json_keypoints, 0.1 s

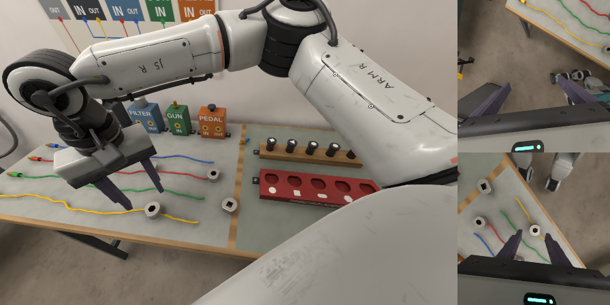R 398 52 102, -1 0 -100, -15 99 0, 62. L 365 474 282, 0 0 -100, 0 -100 0, 128. Base. Head -28 46. Camera 141 -38 439, 61 -32 -72, -47 -88 0
{"right": {"points": [398.4, 52.5, 221.7, 403.8, 11.5, 101.8, 391.4, 92.5, 101.5]}, "left": {"points": [364.7, 473.6, 401.6, 364.7, 399.7, 281.6, 364.7, 547.7, 281.7]}, "base": [0.0, 0.0, 0.000], "head": [-0.487, 0.808]}

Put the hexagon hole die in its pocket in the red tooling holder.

{"right": {"points": [400.5, 55.0, 176.3, 407.9, 15.3, 56.2, 392.5, 95.7, 56.5]}, "left": {"points": [364.7, 473.8, 401.7, 364.8, 399.8, 281.7, 364.7, 547.8, 281.7]}, "base": [-0.2, 0.0, 0.000]}
